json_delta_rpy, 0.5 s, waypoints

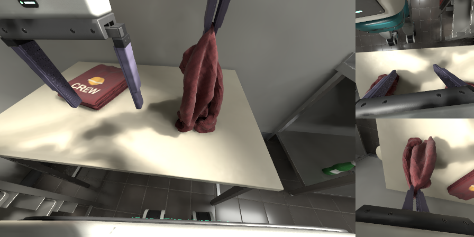R 536 -72 315, 48 0 -88, 0 100 0, 8. L 336 160 246, 0 0 -100, 0 100 0, 128. Base. Head 2 49. Camera 148 2 412, 65 2 -76, 3 -100 0

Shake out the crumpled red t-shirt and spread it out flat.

{"right": {"position": {"x": 9.8, "y": 5.3, "z": 112.0}, "rotation": {"roll": 0.9, "pitch": -17.0, "yaw": 3.4}, "grip": 0.03}, "left": {"position": {"x": 0.1, "y": 0.0, "z": 0.0}}}
